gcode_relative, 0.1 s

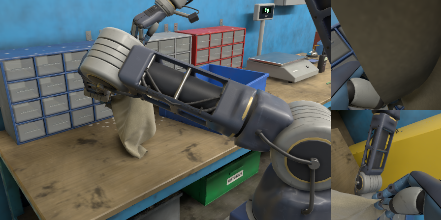R 729 83 1245, 37 6 -93, 6 99 9, 0, tips 13 39 105, 23 41 105, 4 40 106, -11 38 102. L 927 96 1025, 35 -41 -84, -87 19 -45, 0, tips 12 -34 105, 17 -42 105, 2 -37 105, -11 -38 103. Camera 27 586 1393, 71 -60 -38, -65 -76 0

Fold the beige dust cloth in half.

T1 G91 G1 X-4.7 Y-11.8 Z-0.1 A-0.5 B-1.0 C0.2 S0.0
T2 G91 G1 X3.6 Y-10.5 Z8.2 A1.8 B-2.7 C-2.4 S0.0
